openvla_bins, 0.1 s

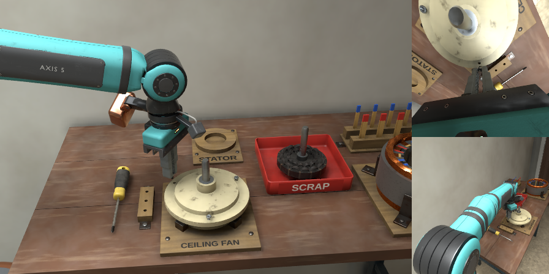R -79 72 919, 2 85 53, -45 48 -75, 9. Camera 639, -3 -84 -53

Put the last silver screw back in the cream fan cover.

129 130 129 128 128 128 0
